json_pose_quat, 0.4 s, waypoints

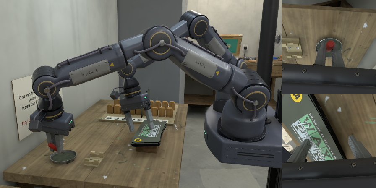R 417 156 54, -28 13 -95, 87 -39 -31, 84. L 627 400 66, 10 -26 -96, 99 0 10, 12. Base. Camera 227 1068 415, 20 -95 -24, -98 -20 -1
{"right": {"position": [0.417, 0.156, 0.054], "rotation": [0.132, -0.831, -0.535, 0.083], "gripper": 0.084}, "left": {"position": [0.627, 0.400, 0.066], "rotation": [0.129, 0.706, 0.694, -0.056], "gripper": 0.012}, "base": [0.000, 0.000, 0.000]}

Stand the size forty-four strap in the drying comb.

{"right": {"position": [0.417, 0.154, 0.054]}, "left": {"gripper": 0.000}}
